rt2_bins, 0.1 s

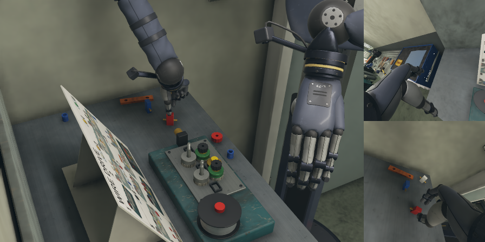R 50 -434 947, 0 1 -100, -99 -17 0, 28, tips 15 25 124, 23 69 125, 6 69 125, -10 40 66, -21 39 60. L 503 -78 1239, 0 0 -100, -100 0 0, 96, tips 15 12 123, 21 -106 124, 4 -106 125, -13 -107 122, -28 -104 102. Camera 1074 -126 1739, -76 -20 -62, -26 97 0

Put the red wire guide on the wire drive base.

0 128 128 128 128 128 128 180 128 128 128 128 128 128 128 128 128 128 128 128 128 128 128 128 128 128 128 128 128 0 128 128 128 128 128 128 128 128 128 128 128 128 128 128 128
